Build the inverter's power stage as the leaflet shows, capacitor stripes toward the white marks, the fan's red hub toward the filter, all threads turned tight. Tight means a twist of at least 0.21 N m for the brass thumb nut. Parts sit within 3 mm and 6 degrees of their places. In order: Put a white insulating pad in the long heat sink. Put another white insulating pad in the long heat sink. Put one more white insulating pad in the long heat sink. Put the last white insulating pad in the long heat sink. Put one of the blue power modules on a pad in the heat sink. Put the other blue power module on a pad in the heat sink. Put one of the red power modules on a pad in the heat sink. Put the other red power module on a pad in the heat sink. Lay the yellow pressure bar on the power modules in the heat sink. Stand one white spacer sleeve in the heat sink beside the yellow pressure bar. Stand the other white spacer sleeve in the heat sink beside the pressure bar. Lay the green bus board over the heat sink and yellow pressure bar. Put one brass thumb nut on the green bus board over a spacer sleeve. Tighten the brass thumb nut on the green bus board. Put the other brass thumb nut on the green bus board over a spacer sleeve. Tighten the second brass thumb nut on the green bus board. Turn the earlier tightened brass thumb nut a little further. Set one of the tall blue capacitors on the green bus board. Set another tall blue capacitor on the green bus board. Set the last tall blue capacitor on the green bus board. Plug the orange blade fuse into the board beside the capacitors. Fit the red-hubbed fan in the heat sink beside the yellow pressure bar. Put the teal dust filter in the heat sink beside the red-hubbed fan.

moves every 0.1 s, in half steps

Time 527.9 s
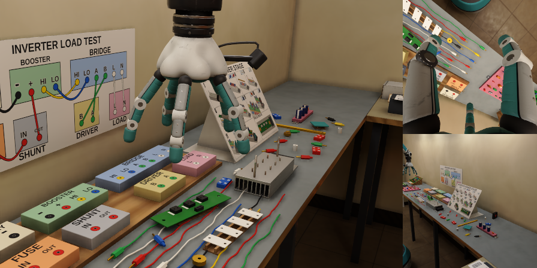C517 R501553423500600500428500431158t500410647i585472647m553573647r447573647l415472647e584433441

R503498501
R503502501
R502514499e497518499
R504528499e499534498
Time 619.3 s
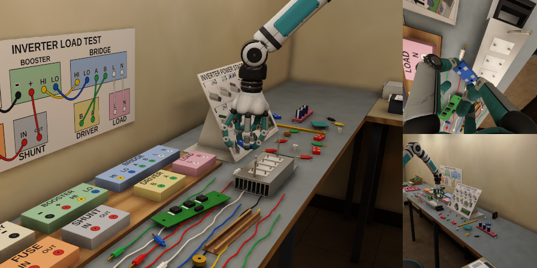C517 R541602566501600499542499409042t500456647i480507594m512518649r488518649l451484647e617471565

B519440517
B517444516
B516449515
B515453514
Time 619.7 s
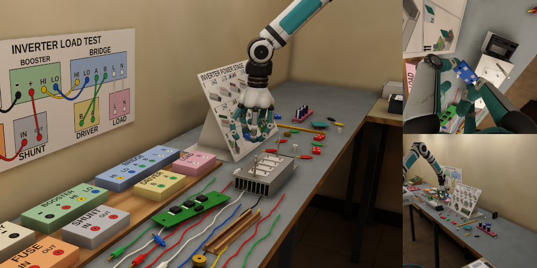C517 R548602586501600499547499412042t500456647i480507594m512518649r488518649l451484647e623471586

B513458512
B511463510
B510469509
B508475508
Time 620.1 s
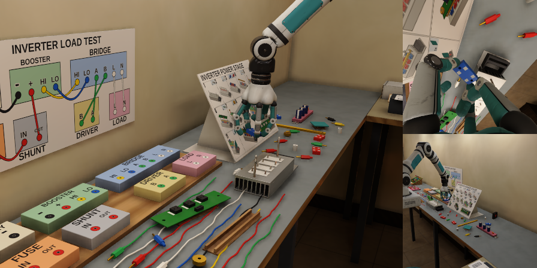C517 R551602597501600499550499413042t500456647i480507594m512518649r488518649l451484647e626471600

B506481506
B504488503
B502494501
hold
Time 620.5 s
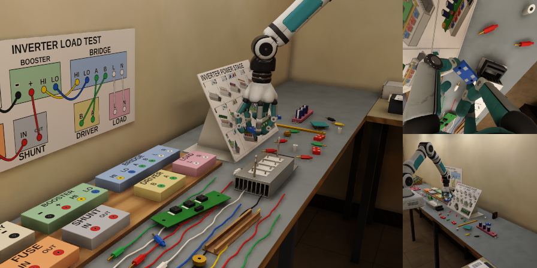C517 R552602602501600499551499414042t500456647i480507594m512518649r488518649l451484647e627471605

hold
hold
hold
R511486489500498500500
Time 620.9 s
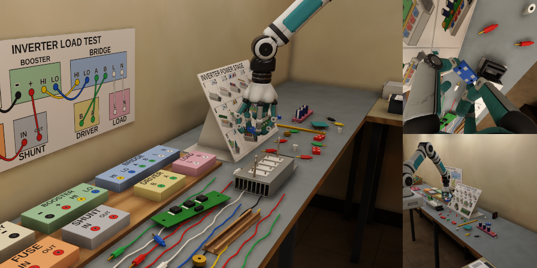C517 R552602601501600499551499414042t500456647i480507594m512518649r488518649l451484647e627471605

R519472471500494500500
R517464446500488500500
R512464427500484500500
R504472412500480500500
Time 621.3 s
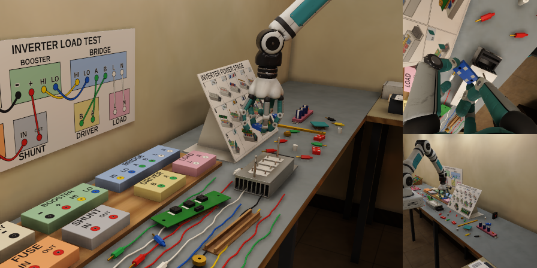C517 R555596591501600499558499418042t500456647i480507594m512518649r488518649l451484647e631467600

R499478406500478500500
R498486402498476501500
R502492400498476501500
R511496401499476498500
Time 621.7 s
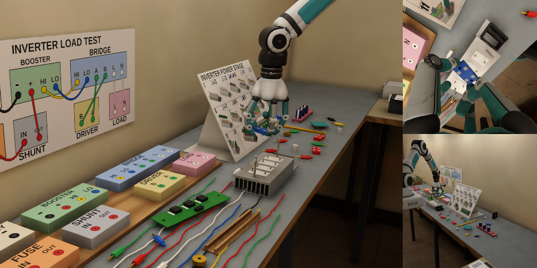C517 R555593570501600499571499429042t500456647i480507594m512518649r488518649l451484647e632468591

R516500404500474500500
R520508408498476501500
R518516415498478501500
R507528435498482501500
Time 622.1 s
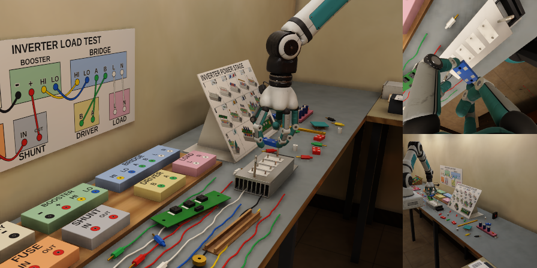C517 R558595549501600500582499443042t500456647i480507594m512518649r488518649l451484647e633471581

R495538459498486501500
R480546487497488499500
R468548506500488500500
R470542516500492500500
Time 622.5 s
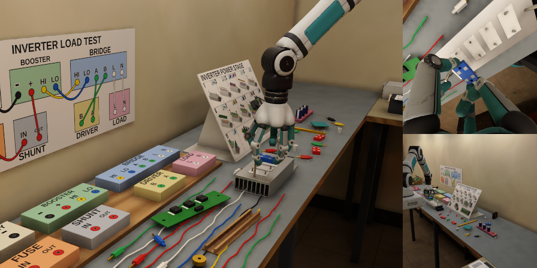C517 R554605544502600499588498452042t500456647i480507594m512518649r488518649l451484647e627480577

R482528514498496501500
R495512509
hold
R503498501501500502500
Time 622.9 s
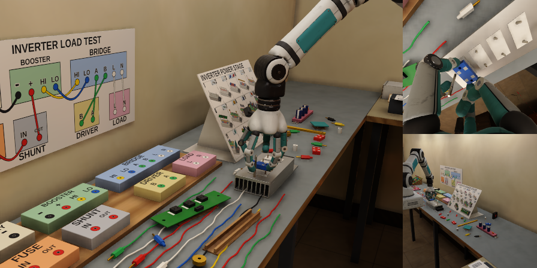C517 R551609546502600499589498454042t500456647i480507594m512518649r488518649l451484647e625484578

hold
hold
hold
R500500500499500496500
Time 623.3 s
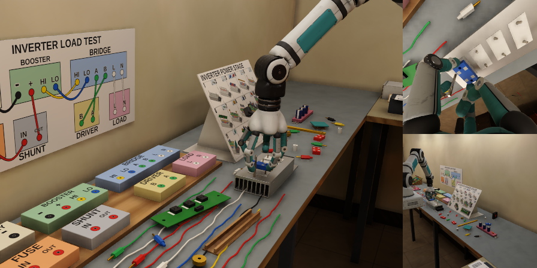C517 R551609546502600499589498454042t500456647i480507594m512518649r488518649l451484647e625484578

R499502498498500494500
R500502500
R503500501
R503504501
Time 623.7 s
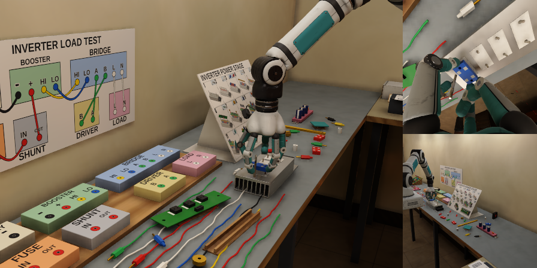C517 R551610546504600498589495454042t500456647i480507594m512518649r488518649l451484647e624486578

R503506501
R503506501
R503506501
R503506501
